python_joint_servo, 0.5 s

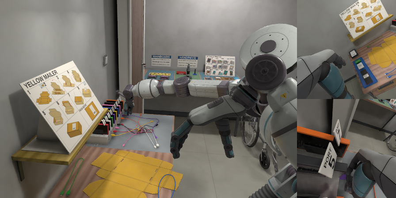R joints 108 42 -101 24 -96 69 -80, 880 -734 20, 24 25 -94, -30 -90 -32, 0, tips 20 51 132, 28 66 135, 9 55 83. L joints 25 83 51 130 92 -101 35, 456 449 480, 0 0 -100, -100 0 0, 119, tips 21 14 152, 30 -130 154, 6 -130 154. Torso joints 421. Base. Camera 567 998 825, 7 -94 -35, -100 -8 2
right.servo_j([1.884, 0.733, -1.768, 0.421, -1.680, 1.202, -1.402])
right.gripper.move(0.000)
right.move_thumb(0.020, 0.051, 0.132)
right.move_index(0.028, 0.066, 0.135)
right.move_middle(0.009, 0.055, 0.083)
left.servo_j([0.433, 1.441, 0.892, 2.275, 1.606, -1.770, 0.617])
left.gripper.move(0.119)
left.move_thumb(0.021, 0.014, 0.152)
left.move_index(0.030, -0.130, 0.154)
left.move_middle(0.006, -0.130, 0.154)
torso.move(0.421)
base.move(0.000, 0.000, 0.000)

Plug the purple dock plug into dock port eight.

right.servo_j([1.895, 0.762, -1.775, 0.477, -1.691, 1.208, -1.382])
right.gripper.move(0.012)
right.move_thumb(0.027, 0.034, 0.134)
right.move_index(0.026, 0.078, 0.135)
right.move_middle(0.008, 0.054, 0.093)
left.servo_j([0.432, 1.441, 0.891, 2.274, 1.605, -1.769, 0.615])
base.move(0.000, 0.000, 0.001)
